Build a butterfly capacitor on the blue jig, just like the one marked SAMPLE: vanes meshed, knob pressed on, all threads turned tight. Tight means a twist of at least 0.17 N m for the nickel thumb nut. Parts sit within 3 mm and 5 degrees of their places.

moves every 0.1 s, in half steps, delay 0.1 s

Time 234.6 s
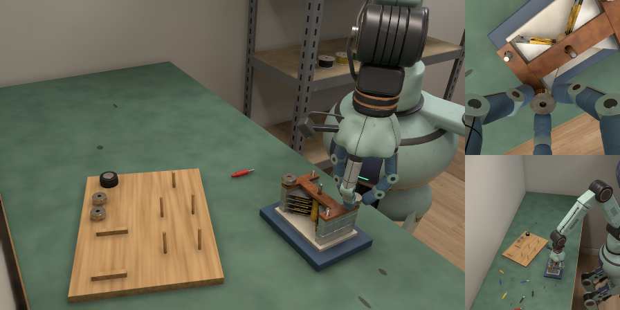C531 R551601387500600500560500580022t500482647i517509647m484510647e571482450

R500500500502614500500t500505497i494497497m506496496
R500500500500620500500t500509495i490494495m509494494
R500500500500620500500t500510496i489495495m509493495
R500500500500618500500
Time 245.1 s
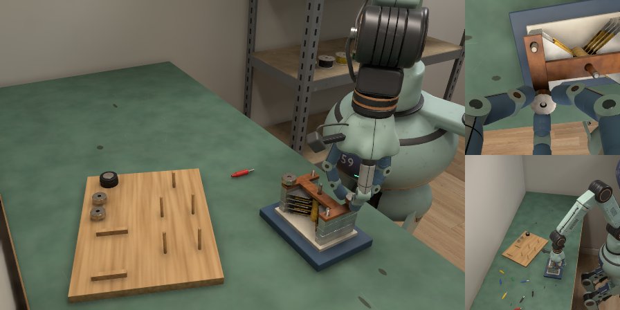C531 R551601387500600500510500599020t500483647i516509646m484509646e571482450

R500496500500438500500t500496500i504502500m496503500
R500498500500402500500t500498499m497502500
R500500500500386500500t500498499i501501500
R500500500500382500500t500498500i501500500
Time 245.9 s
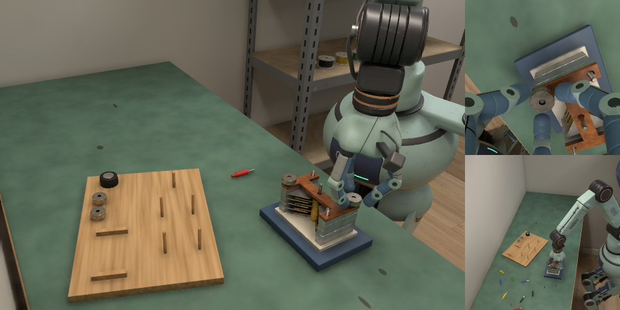C531 R551601387500600500405500531030t500477647i520511646m480511647e571482451

R500500500500382500500
R500500500500382500500
R500500500500384500500
R500500500500382500500
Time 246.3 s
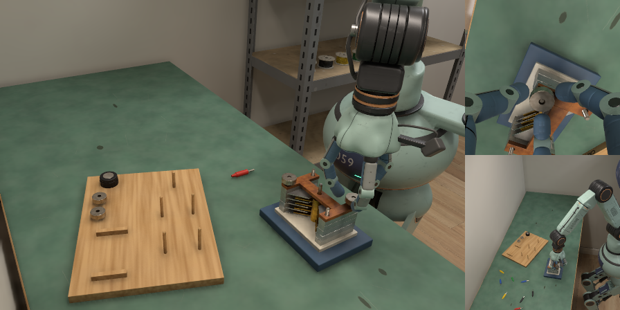C531 R551601387500600500416500445031t500477646i520511646m480511647e571482451

R500500500500382500500
R500500500500380500500
R500500500500380500500
R500500500500380500500
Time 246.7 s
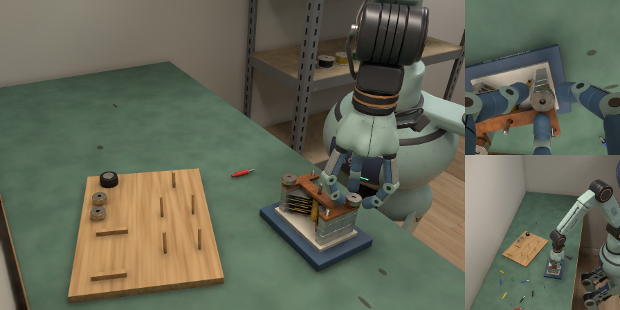C531 R551601387500600500490500400031t500477646i520511646m480511647e571482451

R500500500500382500500
R500500500500384500500
R500500500498382500500
R500500500498384500500
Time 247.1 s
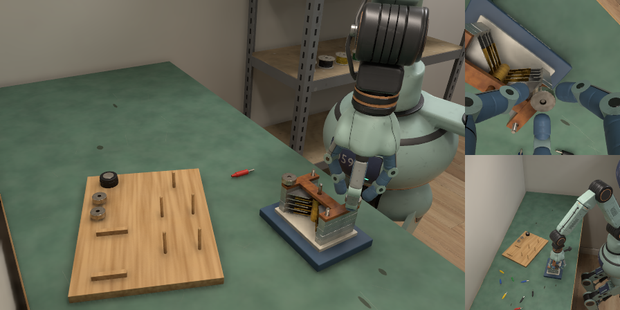C531 R551601387500600500572500431031t500477646i520511646m480511647e571482451

R500500500500382502500
R500500500500382502500
R500500500500380500500
R500500500500382500500
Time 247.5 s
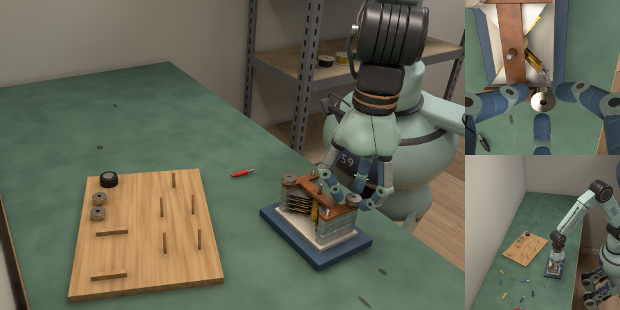C531 R551601387500600500599500513031t500477646i520511646m480511647e571482451

R500502500500382500500
R500504500500390500500
R500502500500430500500
hold
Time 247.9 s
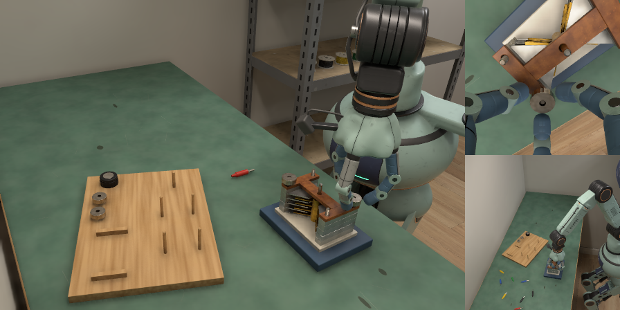C531 R551601387500600500554500584031t500477646i520511646m480511647e571482450

R500500500498496500500
hold
hold
hold
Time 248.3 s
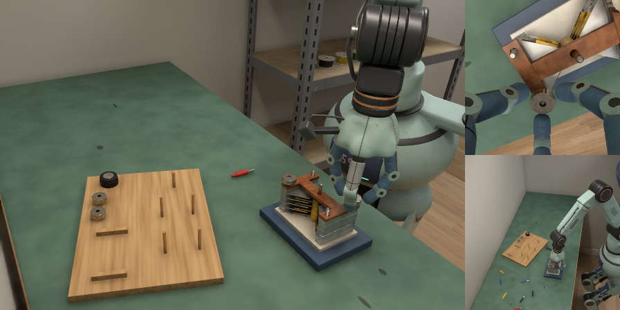C531 R551601387500600500545500590031t500477646i520511646m480511647e571482450

hold
hold
R500502500
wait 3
R500500500500504500500t500505500i496498500m505498500
R500500500500510500500
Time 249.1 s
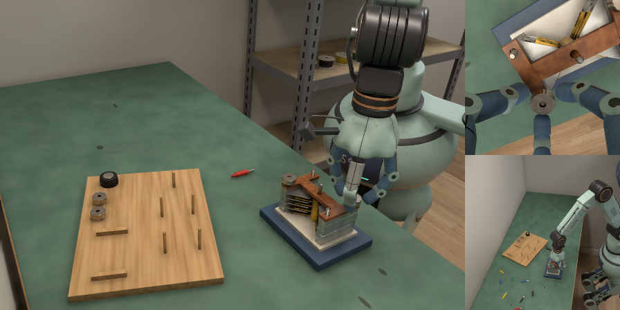C531 R551601387500600500545500589031t500477646i520511646m480511647e571482450

R500502500500516500500
R500502500500526500500t500505500i496498500m501500500
R500500500502558500500t500505500i496498500
R500500500502590500500t500499500i498499500
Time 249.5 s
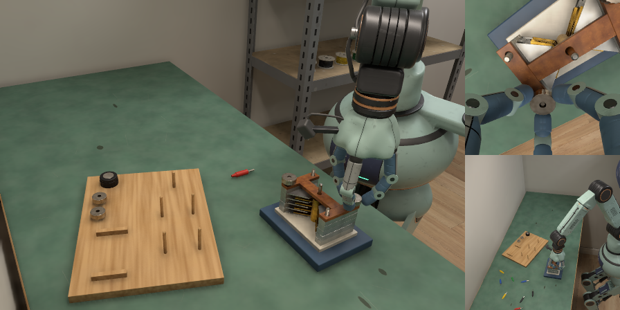C531 R551602387500600500556500583022t500482647i517509646m483510647e571482450

R500500500500604500500t500510495i488494493m514491493
R500500500500606500500t500520489i476487484m525485484
R502500500500608500500t500527484i467483475m532480475
R502498500500608500500t500525484i468485476
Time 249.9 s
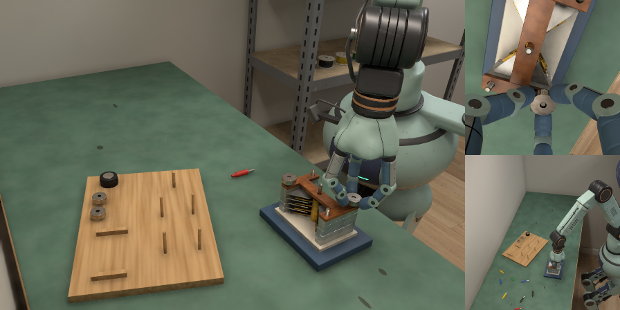C531 R551602387500600500597500523018t500484646i516507646m485510646e571482450

R500498500500608500500i467487476
R500498498500610500500t500524485
R502498498500610500500i467489476m529479476
R502498498500610500500
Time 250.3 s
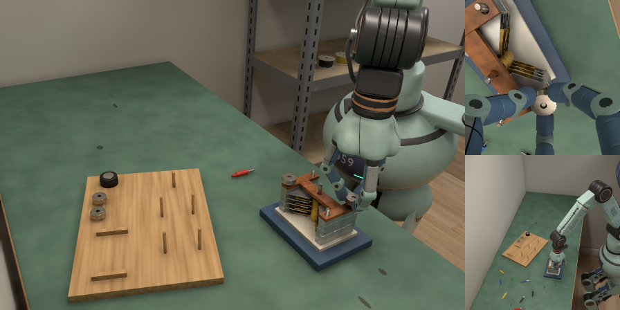C531 R551602387500600500584500445016t500485645i516505645m487511646e571482450

R500496498500608500500
R500496498500606500500
R500498498500610500500i466490476m528478476
R499498496498608500500
